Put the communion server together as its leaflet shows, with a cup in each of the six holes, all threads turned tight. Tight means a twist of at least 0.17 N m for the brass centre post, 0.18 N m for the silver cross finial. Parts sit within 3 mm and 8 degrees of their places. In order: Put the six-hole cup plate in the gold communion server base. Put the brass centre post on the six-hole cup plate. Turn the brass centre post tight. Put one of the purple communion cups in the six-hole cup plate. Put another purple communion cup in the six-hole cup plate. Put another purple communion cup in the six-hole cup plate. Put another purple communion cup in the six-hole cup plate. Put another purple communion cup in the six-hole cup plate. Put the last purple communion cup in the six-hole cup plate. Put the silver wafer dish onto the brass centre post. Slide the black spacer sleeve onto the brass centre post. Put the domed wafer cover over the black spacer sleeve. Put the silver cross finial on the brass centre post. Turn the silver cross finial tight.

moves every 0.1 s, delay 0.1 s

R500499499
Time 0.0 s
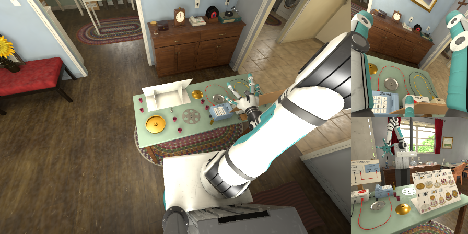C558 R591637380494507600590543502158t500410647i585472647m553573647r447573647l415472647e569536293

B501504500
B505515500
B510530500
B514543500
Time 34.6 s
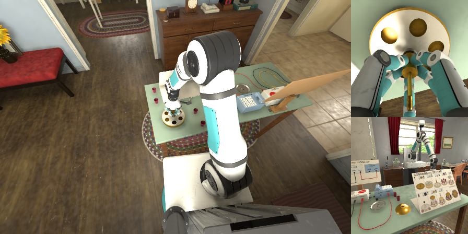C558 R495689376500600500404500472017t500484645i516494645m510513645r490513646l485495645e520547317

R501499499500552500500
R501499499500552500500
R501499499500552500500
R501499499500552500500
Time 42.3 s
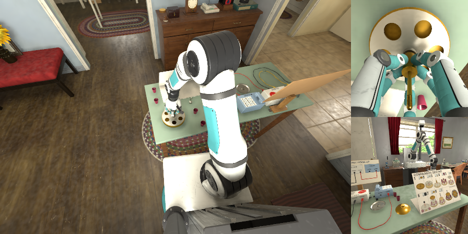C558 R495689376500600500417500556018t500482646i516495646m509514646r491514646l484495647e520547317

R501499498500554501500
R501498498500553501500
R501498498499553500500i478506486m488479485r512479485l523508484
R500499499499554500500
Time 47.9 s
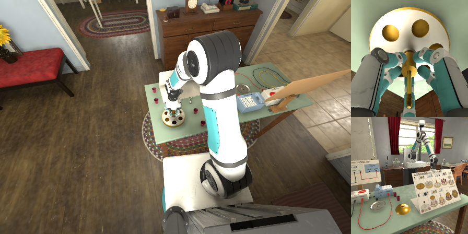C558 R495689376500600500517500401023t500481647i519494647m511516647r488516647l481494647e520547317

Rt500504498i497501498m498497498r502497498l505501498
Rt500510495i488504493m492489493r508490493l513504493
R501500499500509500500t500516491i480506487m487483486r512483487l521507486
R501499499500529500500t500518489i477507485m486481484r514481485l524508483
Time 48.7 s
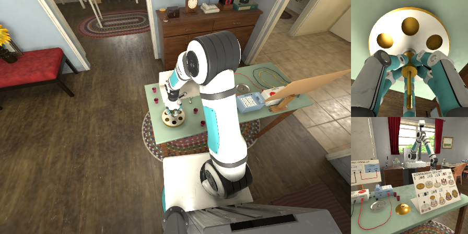C558 R495689376500600500454500411017t500483646i516495646m510513646r490513646l483496646e520547317

R501498499500553500500
R501498499500553500500
R501498499500554500500
R501498499500554500500
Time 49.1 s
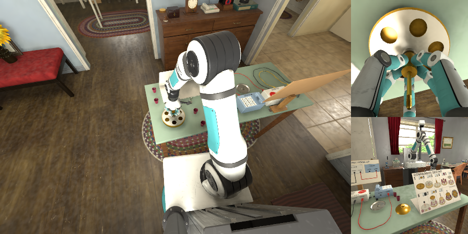C558 R495689376500600500404500471017t500483646i516495646m510513646r490513646l483496646e520547317

R501498499500554500500
R501498498500554501500i478505487l524504485
R501498498500554501500
R501498498500553500500
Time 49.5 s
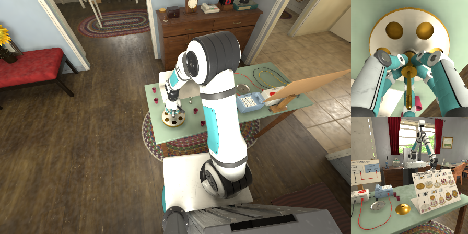C558 R495689376500600500413500548017t500483646i516495646m510513646r490513646l483496646e520547317

R501498498500553500500
R501498498500554500500
R501498498500554501500
R501498498500554501500
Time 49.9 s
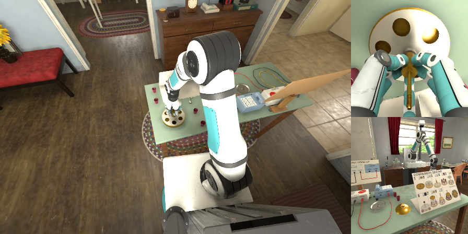C558 R495689376500600500473500596017t500483646i516495646m510513646r490513646l483495646e520547317

R501498498500554500500i478504486m485482485r514483486l524503485
R501498498500554500500
R501498498500553500500
R501498498500553501500
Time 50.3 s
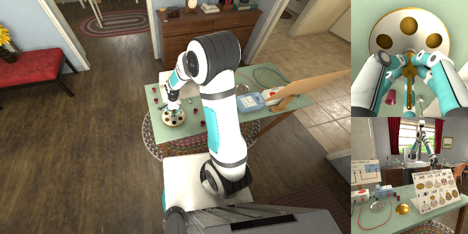C558 R495690376500600500550500586017t500483646i516495646m510513646r490513646l483495646e520547317

R501498498500554501500
R501498498500554500500
R500498499500554500500
R500498499500554500500
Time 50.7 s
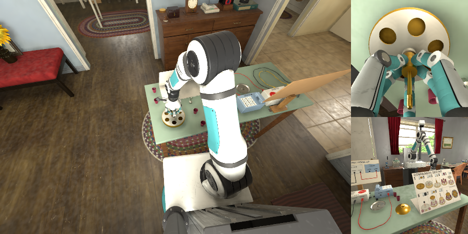C558 R495690376500600500597500525017t500483646i517495646m510513646r490513646l483495646e520547317

R500498499500554501500
R500498499500553501500t500513493i483502490m488487490r510487491l519502489
R501498499500553500500t500505498i494501497m496495497r504495497l507501497
R500498499500551500500t500499500i500501500m500501500r500501500l499500500
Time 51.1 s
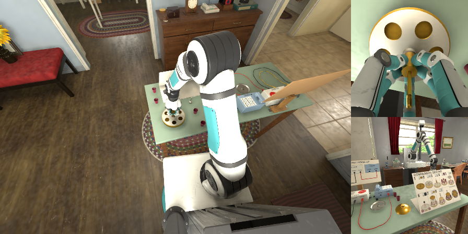C558 R495690376500600500585500448017t500483646i517495646m510513646r490513646l483495646e520547317

R500498499500534500500i501500500r500501500
R501499499500513500500m500501500r499500500
Rt500500499i500500499r499500499l500499499
R501499499500500500500t500497499i502499499m501502499r498502499l498499499
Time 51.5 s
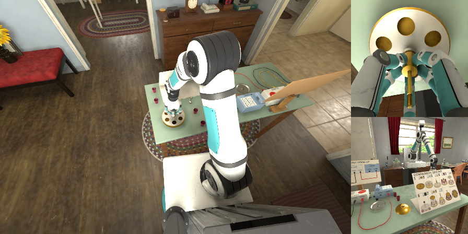C558 R495689376500600500558500419022t500481647i519494647m512515647r490515647l481495647e520547317

Rt500493499i506498499m503506499r496506499l494497499
Rt500493500i507498500m503507499r496505500l494497500
Rt500496500i504498500m502504500r497504501
R501499499500498500500t500499501i501499501l498499501
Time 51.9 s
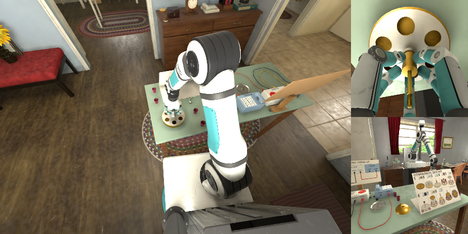C558 R495689376500600500558500419033t500474646i524493646m514520646r486519646l477492646e520547317

R501499499500480500500m500500501
R501499499500459500500
R501499500500449500500
R501499500500447500500
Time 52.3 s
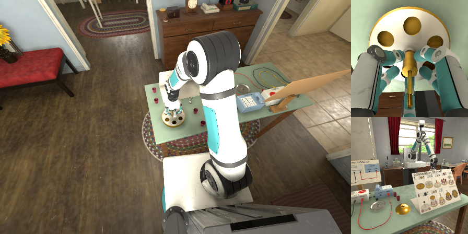C558 R495689376500600500585500448035t500474647i524492647m515521647r485520646l475492647e520547318

R501499499500447501500
R501499499500446501500
R501499499500446500500
R501499499501447500500
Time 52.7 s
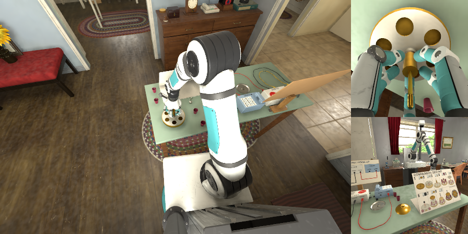C558 R495689376500600500597500524035t500474647i524492647m515521647r485520646l475492647e520547318

R501499499500447500500
R501499500500446500500
R501499500500446500500
R501499499500447500500
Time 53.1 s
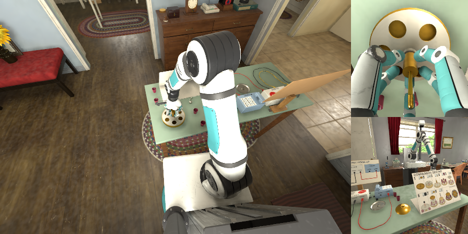C558 R495689376500600500551500586035t500474647i524492647m515521647r485520646l475492647e520547317

R501499499500447500500
R501499499500446500500
R501499499500446500500
R501499499500447500500
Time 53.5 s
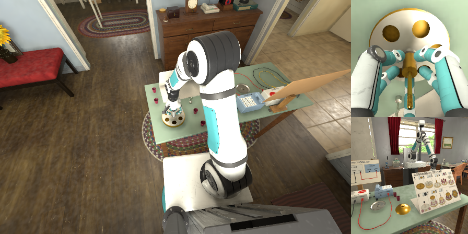C558 R495689376500600500474500596035t500474647i524492647m515521647r485520646l475492647e520547317

R501499500500447500500
R501499500500446500500
R501499499500446500500
R501499499500447500500
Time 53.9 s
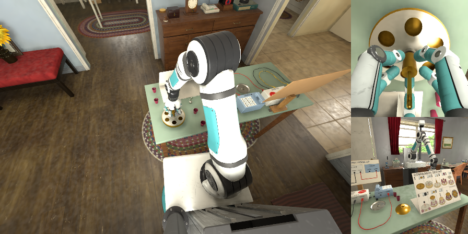C558 R495689376500600500413500549035t500474647i524492647m515521647r485520646l475492647e520547318

R501499499500447500500
R501499499501446500500
R501499499501446500500
R501499499500447500500
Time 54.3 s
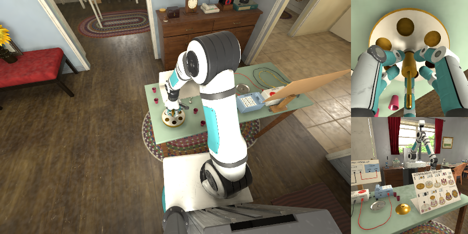C558 R495689376500600500404500472035t500474647i524492647m515521647r485520646l475492647e520547317

R501499499500447500500
R501499499500447500500
R501499499500446500500t500501500m500499500
R500499500500446500500t500505500i497501500m498496500r502497500l504502500
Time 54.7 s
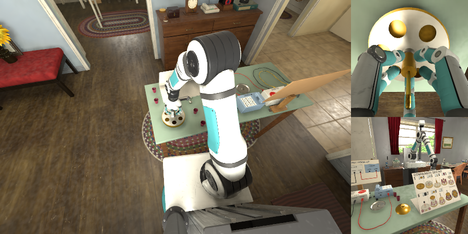C558 R495689376500600500453500412035t500474647i524492647m515521647r485520646l475492647e520547317

R501499500500447500500t500508500i493502500m496494500r504495500l507503500
R501499499500459500500t500506500i490503500m497496500r506492500l510504500
R501499499500479500500t500506500i495502500m496495500r503496500l506502500
Rt500501500i497501500m496495500r503496500l505501500
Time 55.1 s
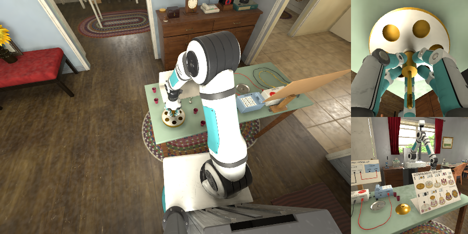C558 R495689376500600500517500401023t500481647i518494647m512516647r489516647l482494647e520547318

Rt500505497i494502496m496495497r503495497l506502496
Rt500511493i484505491m492488491r509488491l515505491
R501499499501512501500t500518490i477507485m487482485r514481485l522507485
R501499499501533501500t500518489i476507484m487482485r514481484l523507484
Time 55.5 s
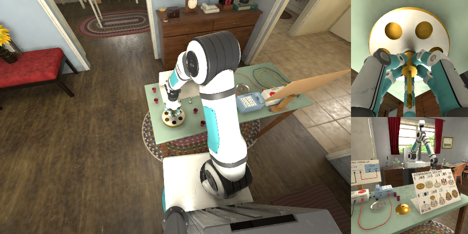C558 R495690376500600500517500401019t500482646i517494647m510514646r490514646l484495647e520547317

R501498499500548500500t500517490i477508485r513481486
R501498499499553500500i478509485l522505485
R501498499500554500500m487484487
R501498499500554500500
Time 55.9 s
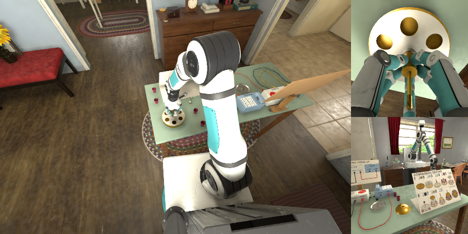C558 R495690376500600500450500413018t500483646i516494646m510513646r490514646l484496646e520547317

R501498499500554500500
R501498499500554500500
R501498499500554500500
R501498499500553501500
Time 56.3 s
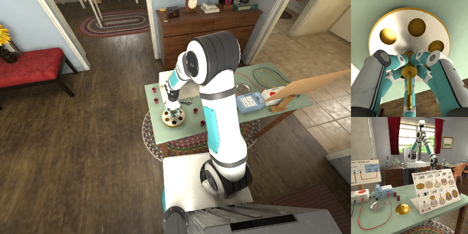C558 R495690376500600500403500476018t500483646i516494646m510513646r490514646l484496646e520547317

R501498498500553501500
R501498498500554500500l523504486
R501498499500554500500
R501498499500554500500
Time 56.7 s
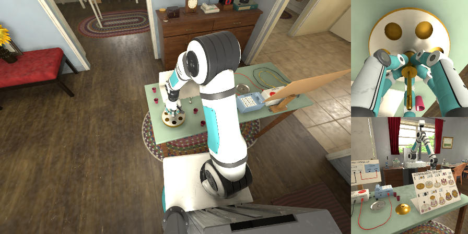C558 R495690376500600500415500552018t500483646i516494646m510513646r490514646l484496646e520547317

R501498498500554500500
R501498498500553501500
R501498498500553501500
R501498498500554500500i479509486r513480485
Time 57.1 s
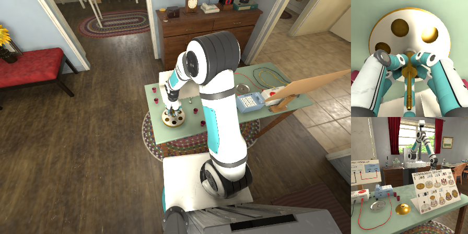C558 R495690376500600500477500597018t500483646i516494646m510513646r490514646l484496646e520547317

R501498499500554500500
R501498499500554501500
R501498499500554501500
R501498499500553500500
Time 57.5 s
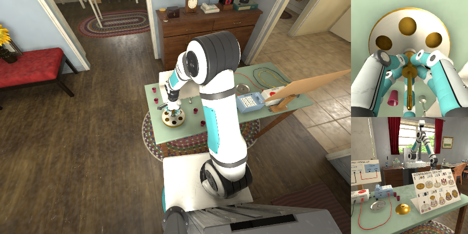C558 R495690376500600500554500584018t500483646i516494646m510513646r490514646l484496646e520547318

R501498499500553500500
R501498499500554500500
R501498499500554501500
R501498498500554500500
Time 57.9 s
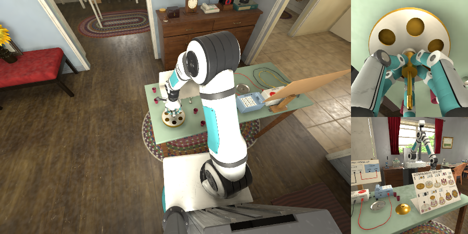C558 R495690376500600500598500520018t500483646i516494646m510513646r490514646l484496646e520547318

R501498499500554500500t500516491l523503486
R501498499500553500500t500511494i485506491m491489492r509487491l515502491
R501498499501553500500t500503499i496502498m498497498r502497498l504501498
R501498499500549500500t500499500i501500500m500501500r500501500l499500500
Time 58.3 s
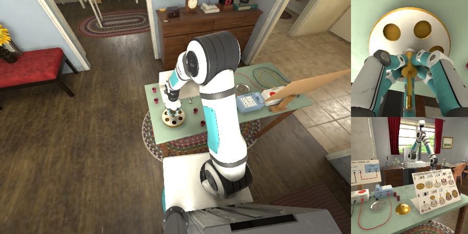C558 R495690376500600500583500444018t500483646i516494646m510513646r490514646l484495646e520547318

R501498499500530500500m500501500
Rm500501500r499500500
Rt500499499i501500499r499500499l500499499
Rt500497499i503500499m502503499r498502499l497498499
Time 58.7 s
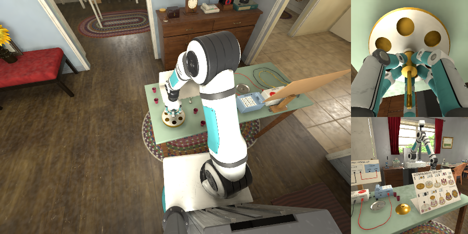C558 R495690376500600500558500418022t500481647i518493647m511515646r489516647l482495647e520547318

Rt500493500i506499500m503505500r496505500l493497500
Rt500494500i506499500
Rt500497501i504499501r498503501l496498501
R500499499500492500500m501502500
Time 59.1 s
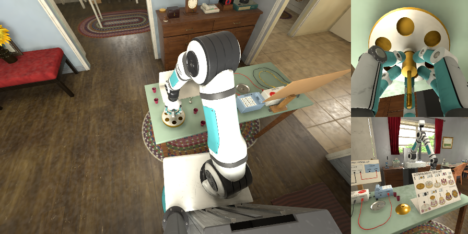C558 R495690376500600500558500418033t500474646i524492646m514519646r485520646l476493646e520547318

R500499499500472500500m501501500
R501499499500455500500
R502499499500449500500
R501499499500448500500
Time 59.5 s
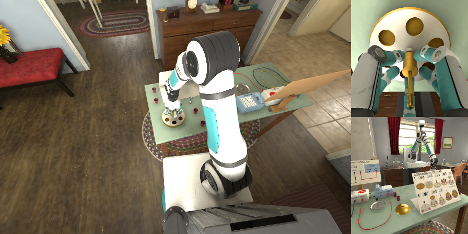C558 R495690376500600500588500453034t500475647i525492647m515520646r485520647l476492647e520547318

R501499499500447501500
R501499500500447501500
R501499500500448500500
R501499499500448500500
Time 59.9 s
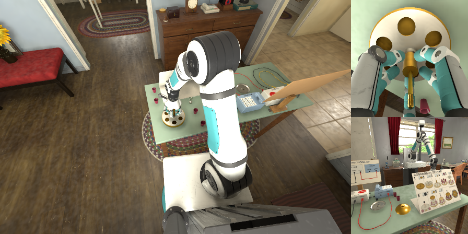C558 R495690376500600500596500529034t500475647i525492647m515520646r485520647l476492647e520547318

R501499499500447500500
R501499499500447500500
R501499499500447500500
R501499499500448500500
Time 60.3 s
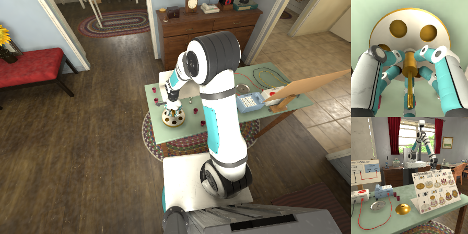C558 R495690376500600500556500583034t500475647i525492647m515520646r485520647l476492647e520547318

R501499500500448500500
R501499500500447500500
R501499499500447500500
R501499499500448500500
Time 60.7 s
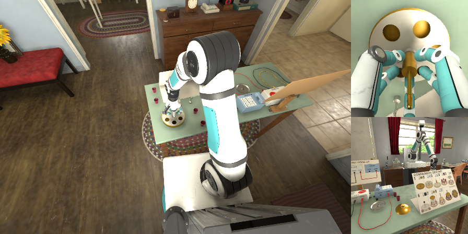C558 R495690376500600500472500596034t500475647i525492647m515520646r485520647l476492647e520547318

R501499499500448500500
R501499499500447500500
R501499499500447500500
R501499499500448500500
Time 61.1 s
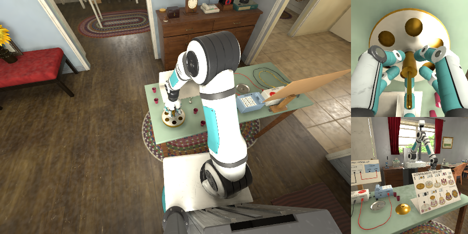C558 R495690376500600500412500548034t500475647i525492647m515520646r485520647l476492647e520547318

R501499499500448500500
R501499499500447500500
R501499500500447500500
R501499500500448500500
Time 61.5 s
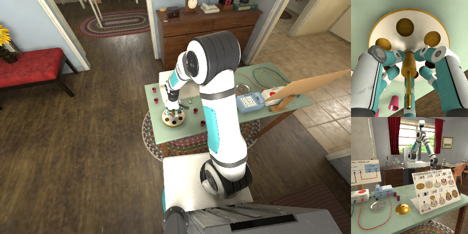C558 R495690376500600500402500482034t500475647i525492647m515520646r485520647l476492647e520547318

R501499499500448500500
R501499499500447501500
R501499499501447501500
R501499499501448500500t500503500i497501500m499498500r502497500l503501500
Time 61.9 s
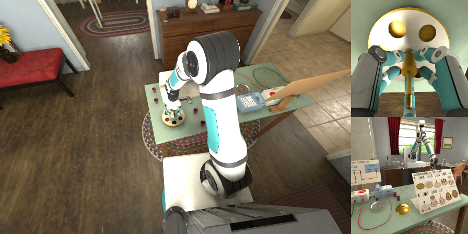C558 R495690376500600500451500413034t500475647i525492647m515520646r485520647l476492647e520547318

R501499499500448500500t500507500i493502500m497495500r504495500l507502500
R500499499500456500500t500506500i490503500m495493500r503496500l510503500
R501499499500475500500t500506499i494502499m497496500r503495499l506502499
R501499499t500501499i494502499m497496500r503495499l506502499
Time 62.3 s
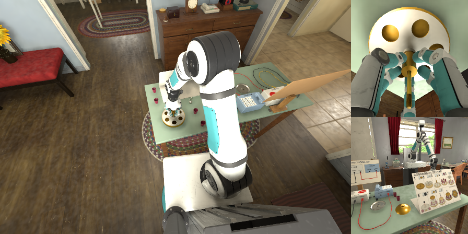C558 R495690376500600500517500401024t500480647i518494647m512516647r488516647l482494647e520547318

Rt500504498i495502497m498497498r502497498l505502497
Rt500514492i481506488m489485489r510486490l519507488
Rt500523486i469510477m482475478r517477479l531511477
R501501499t500527483i464511471m480471473r520473474l535512471
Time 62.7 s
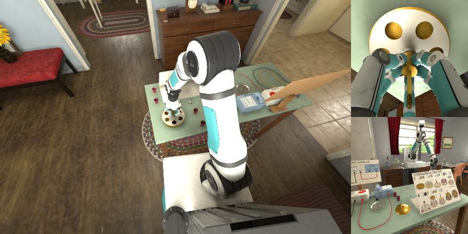C558 R495690376500600500519500402019t500482646i517495646m510514646r490513645l484494646e520547318

R501501499500508500500t500525483
R501501499500528500500
R501501499500545500500r518473476l533512473
R502501499500551500500t500524484
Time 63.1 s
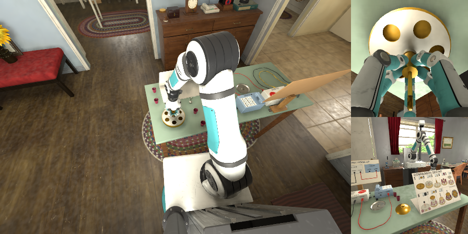C558 R495690377500600500493500400017t500483645i516495646m509515645r491513645l485495646e520547318

R502501498500552500500
R501501498500553501500
R501501498500553501500m482470474
R501501498500553500500
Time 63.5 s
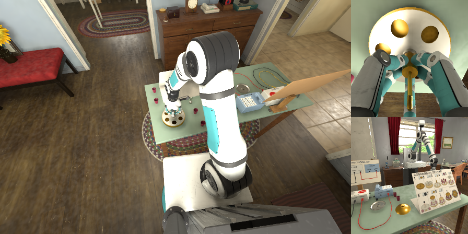C558 R495690377500600500425500433017t500483645i516495646m509514645r491513645l485495646e520547318

R501501498499553500500
R501501498499553500500
R501501498500553500500
R501501498500553500500
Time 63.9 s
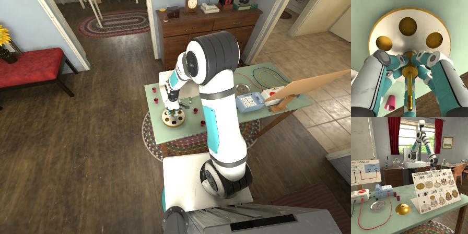C558 R495690377500600500400500505017t500483646i516495646m509514645r491513645l485495646e520547318

R501501498500553501500i465510472m483470474r517473476l533513473
R501501498500552501500
R501501498500552500500
R500501498500553500500
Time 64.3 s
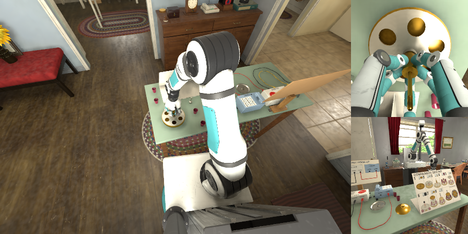C558 R495690377500600500432500573017t500483645i516495646m509514645r491513645l485495646e520547318

R500501498500553500500
R500500498500553501500
R500501498500553501500m484469473
R500501498500553500500
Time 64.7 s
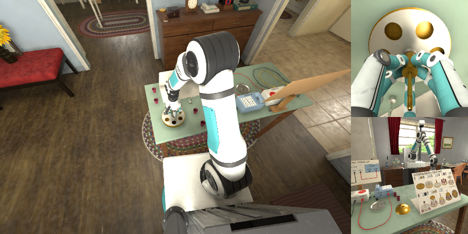C558 R495690376500600500493500600017t500483645i516495646m509514645r491513645l485495646e520547318

R500500499500553500500
R500500499500553500500r514470476l533509474
R500500499500553500500i468516472m479473474r511468476l535503473
R500500499500546500500i470520473m476477475r507467476l535497474
